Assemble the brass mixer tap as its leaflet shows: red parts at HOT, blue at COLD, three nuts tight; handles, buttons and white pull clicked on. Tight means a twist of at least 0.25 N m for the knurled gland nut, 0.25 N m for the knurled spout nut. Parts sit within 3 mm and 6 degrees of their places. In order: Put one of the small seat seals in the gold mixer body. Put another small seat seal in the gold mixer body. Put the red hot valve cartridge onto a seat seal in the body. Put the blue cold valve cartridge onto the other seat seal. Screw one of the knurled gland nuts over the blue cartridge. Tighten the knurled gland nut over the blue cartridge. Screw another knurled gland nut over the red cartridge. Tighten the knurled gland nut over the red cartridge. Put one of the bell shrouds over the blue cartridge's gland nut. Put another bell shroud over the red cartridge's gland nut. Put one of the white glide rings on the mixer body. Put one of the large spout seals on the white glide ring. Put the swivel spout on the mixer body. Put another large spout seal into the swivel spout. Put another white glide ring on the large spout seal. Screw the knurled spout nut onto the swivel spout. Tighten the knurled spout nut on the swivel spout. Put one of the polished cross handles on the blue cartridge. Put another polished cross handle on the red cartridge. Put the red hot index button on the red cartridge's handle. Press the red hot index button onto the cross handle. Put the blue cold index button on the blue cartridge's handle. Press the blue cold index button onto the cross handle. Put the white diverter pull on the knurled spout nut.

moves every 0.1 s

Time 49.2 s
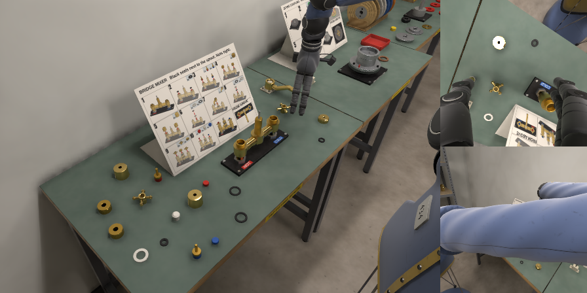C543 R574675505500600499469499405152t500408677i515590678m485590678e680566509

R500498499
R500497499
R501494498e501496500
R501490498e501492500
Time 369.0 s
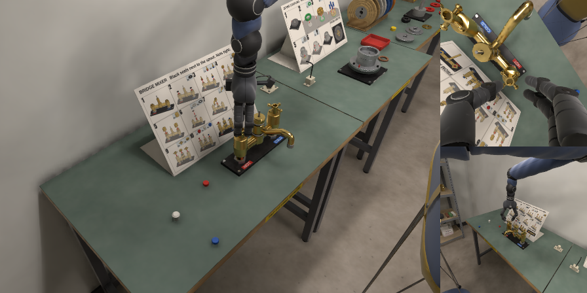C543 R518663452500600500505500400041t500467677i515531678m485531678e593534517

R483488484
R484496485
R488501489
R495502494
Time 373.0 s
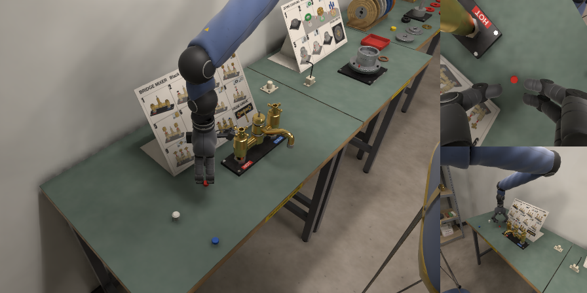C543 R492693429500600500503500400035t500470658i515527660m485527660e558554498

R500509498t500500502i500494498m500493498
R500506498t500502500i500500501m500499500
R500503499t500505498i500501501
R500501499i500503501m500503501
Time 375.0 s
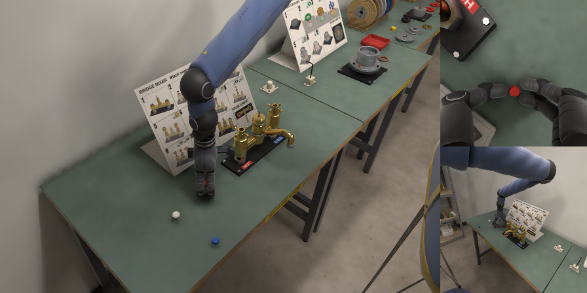C543 R492707429500600500503500400020t500478659i515520660m485520660e557563495

Ri500495500m500495500
Rt500503500i500495500m500495500
Rt500504500i500495500m500495500
Rt500504500i500495500m500495500
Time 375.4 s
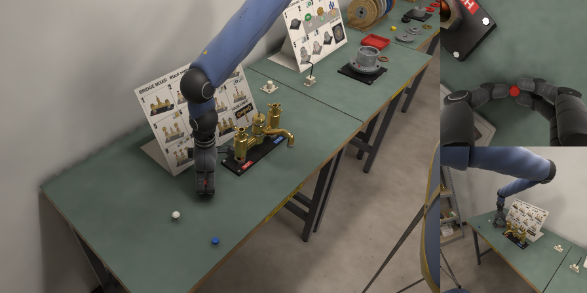C543 R492707429500600500503500400012t500480659i515515660m485515660e557563495

Rt500499500i500495500m500499500
Ri500495500
Rt500501499i500499500m500498499
Rt500505498i500499499m500497499
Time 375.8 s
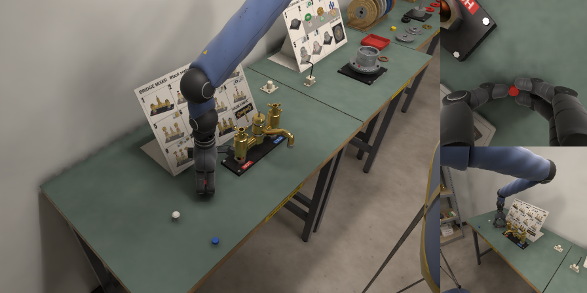C543 R492707429500600500503500400010t500480659i515511661m485514660e557563495

Rt500507497i500499498m500496498
R500498499i500498498m500496498
R500491499t500505498i500497499m500495498
R500483499
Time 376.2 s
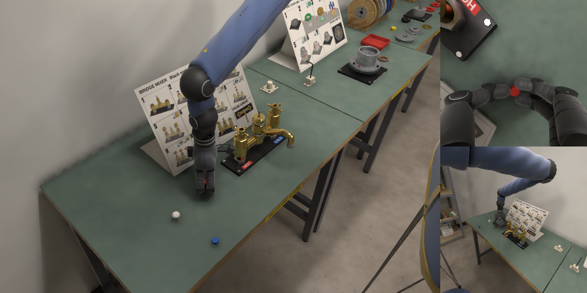C543 R492705430500600500503500400007t500483658i515511660m485514660e557563496

R501474502i500498499
R501467508500501500500e507479508
R502461517m500494497e514474513
R504457524500502499500t500505498i500498499e519471516
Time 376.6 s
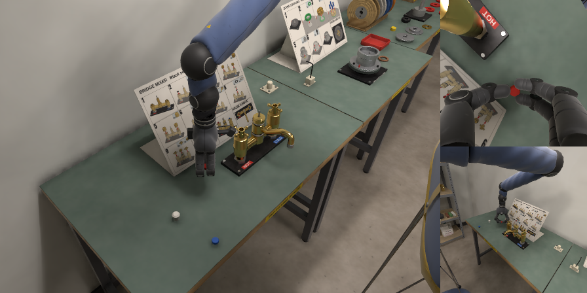C543 R493690435500600500502500400007t500483658i515510659m485514660e561553500

R509458528500503499500t500506497i500497499m500493497e524473518
R514460529500503500500
R520463528500502500500t500507497m500492497
R525466526500502499500i500496498
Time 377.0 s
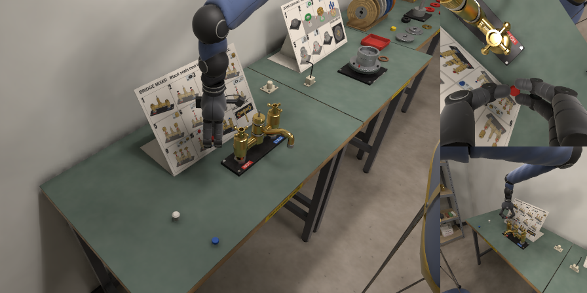C543 R500674448499600500498500400006t500483658i515510660m485514661e575542509

R533469521500503499500e537481518
R538474515e537483516
R537484508501501499500
R532495502500501499500
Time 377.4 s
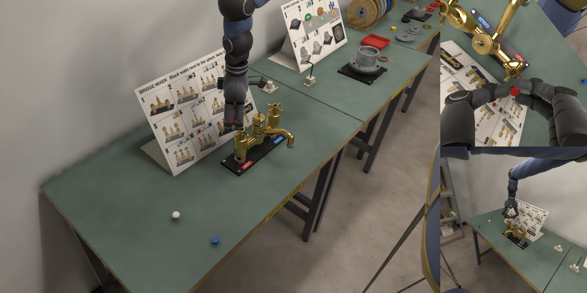C543 R515665455499600500495500400006t500483659i515510659m485513661e591535517

R521505499500501499500
R511512498t500505497i500497499
R504509497t500504498i500498499m500493496
R501502498
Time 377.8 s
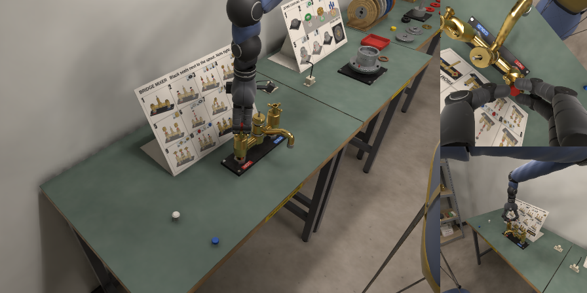C543 R519669455500600500494500400006t500483659i515510660m485513661e594538518

hold
hold
hold
R501500499
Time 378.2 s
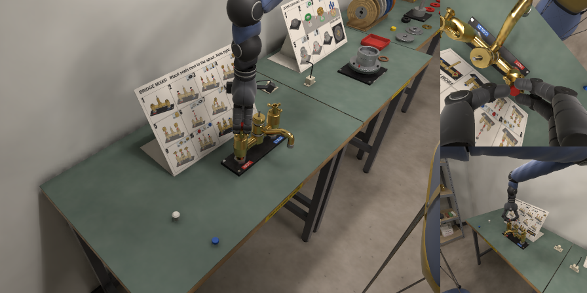C543 R520668455500600500494500400006t500483659i515510660m485513661e595537518

R500501499
R500503499
R500504498
R501504498
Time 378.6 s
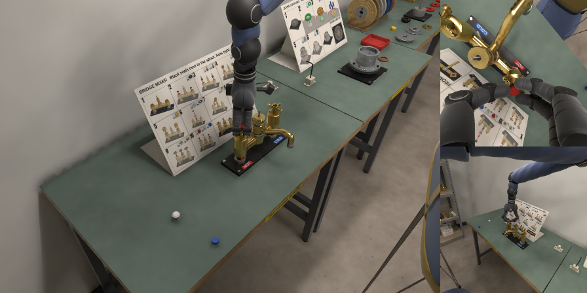C543 R519670455500600500494500400006t500483659i515510660m485513660e594539518

R501503499
hold
Rt500505498
Rt500506498i500497499
Rt500506497m500492496
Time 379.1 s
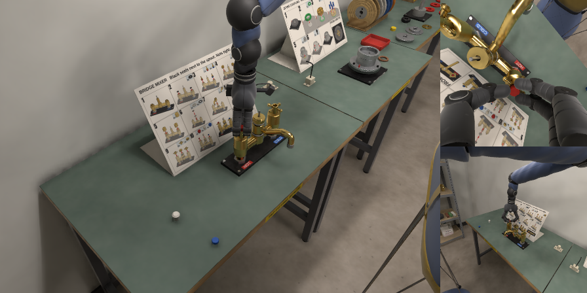C543 R519671455500600500494500400006t500483658i515510659m485513660e594539518

Rt500505498m500494497
Rt500502499i500499499m500498499
Rt500499500i500501500m500501500
Rt500497500i500502500m500502500
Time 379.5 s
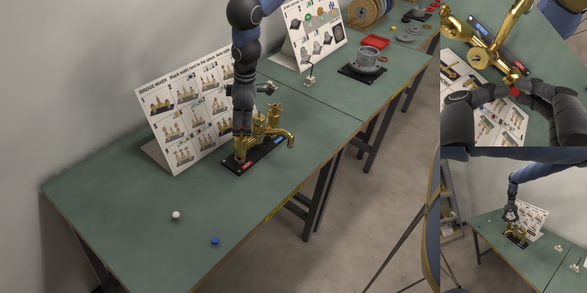C543 R519671455500600500494500400008t500482658i515511659m485514660e594539518

Rt500496500i500504500m500503500
Rt500496500i500505500m500505501
Rt500496500i500510501m500508501
R500499498t500499500i500511501m500508501
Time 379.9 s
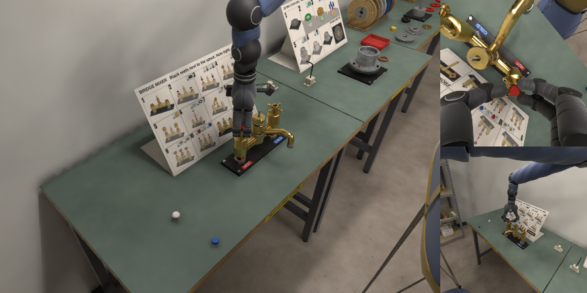C543 R520671455500600500494500400018t500477658i515518660m485518659e594539518

Ri500506500m500508501
Ri500501500m500502500
Rm500499500
R501493499
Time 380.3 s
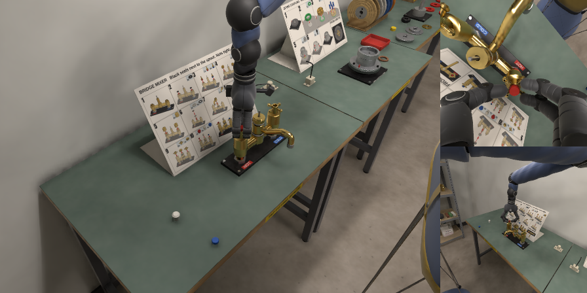C543 R519671455500600500494500400021t500478658i515521660m485522660e594539518

R501488498m500498500
R500487495
R500489492
R499493488e493495497
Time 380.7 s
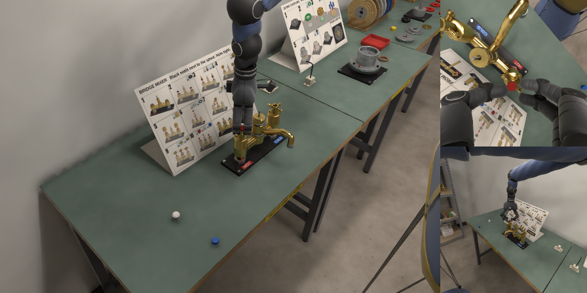C543 R519666453500600500494500400020t500478658i515521660m485521660e594537518

R499497486
R499500488
R500503493
R501505496
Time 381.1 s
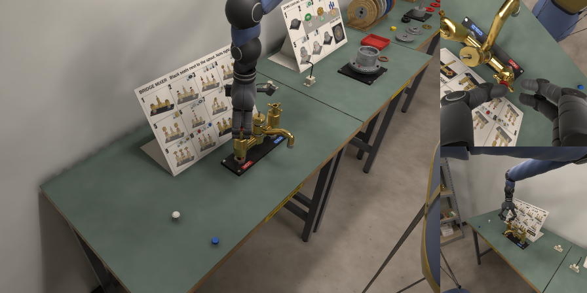C543 R519668449500600500494500400020t500478658i515521660m485521660e591537517

R501505498
R501505498
R500504498
hold
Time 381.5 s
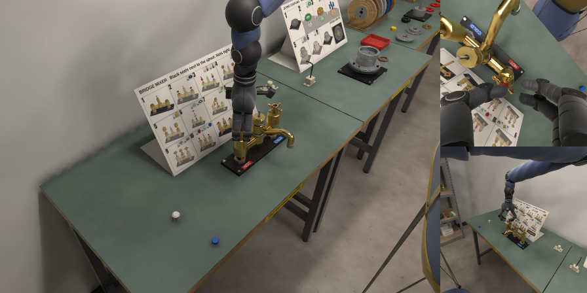C543 R519669449500600500494500400020t500478657i515521660m485521660e590538516

Rt500500502
hold
hold
R500493495t500492503i500506500m500506500
R498485490t500491503
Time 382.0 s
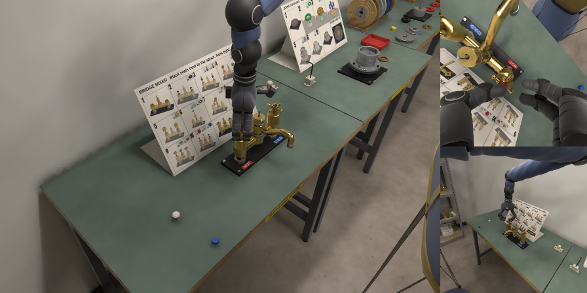C543 R519667448500600500494500400025t500475659i515523660m485523660e590538516

R495485479t500494500
R492491467t500499499e476497489
R490500457e465503483
R487506451500501500500e460507480
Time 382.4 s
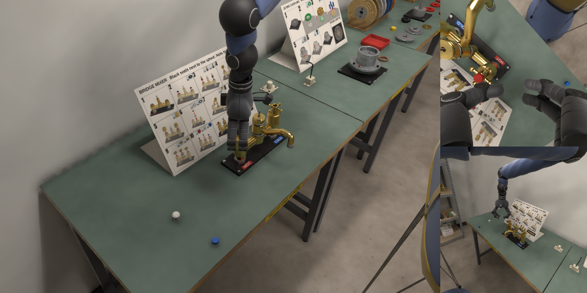C543 R515666433500600500494500400032t500472659i515526660m485526660e579536511

R487511450
R487513450500501500500
R488516451
R488517452500501500500e461518471
